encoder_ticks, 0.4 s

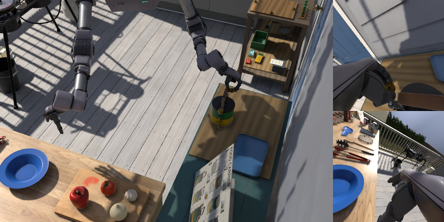R joints 53 6 33 -20 -109 142, 576 -420 261, 13 -3 -99, -84 -53 -9, 96, tips 15 -12 123, 26 105 124, 5 106 125, -16 106 122, -40 102 103. L joints -12 22 104 -16 -88 102, 363 493 180, 18 1 -98, 5 -100 0, 20, tips 15 -29 124, 22 -64 125, 5 -65 125, -12 -43 56, -28 -40 51. Torso joints 708. Base. Camera 1771 -82 1500, -70 10 -71, 14 99 1
2647,2117,2429,1822,812,3660,96,15,-12,123,26,105,124,5,106,125,-16,106,122,-40,102,103,1917,2301,3227,1862,1050,3209,20,15,-29,124,22,-64,125,5,-65,125,-12,-43,56,-28,-40,51,708,0,0,2048

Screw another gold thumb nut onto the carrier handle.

2647,2117,2429,1822,811,3660,96,15,-12,123,26,105,124,5,106,125,-16,106,122,-40,102,103,1967,2236,3196,1802,923,3332,5,17,-44,120,21,-56,123,5,-57,122,-12,-43,56,-27,-40,51,708,0,0,2048
